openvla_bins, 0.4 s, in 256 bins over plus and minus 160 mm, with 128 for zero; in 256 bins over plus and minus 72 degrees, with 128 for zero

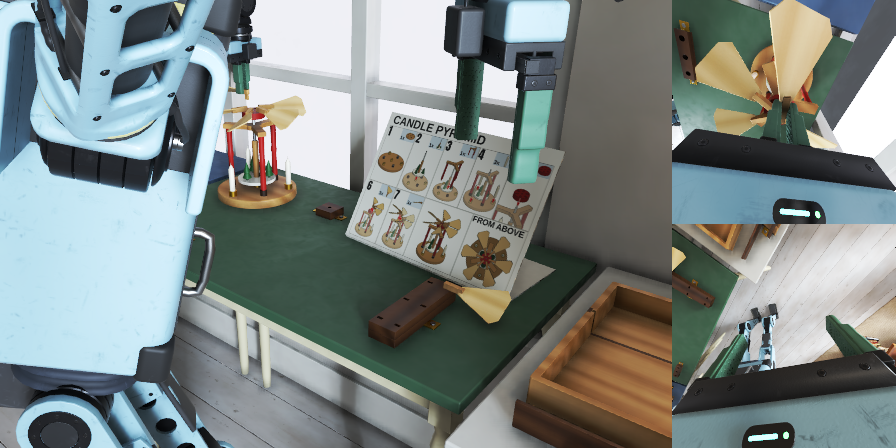R 134 -68 536, 0 91 41, 17 40 -90, 110. L -237 -344 1582, 1 91 41, 62 -33 72, 9. Base. Camera 613, 0 -91 -41

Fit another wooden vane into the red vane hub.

128 128 128 128 128 128 255 128 139 133 128 128 128 0 128 128 128
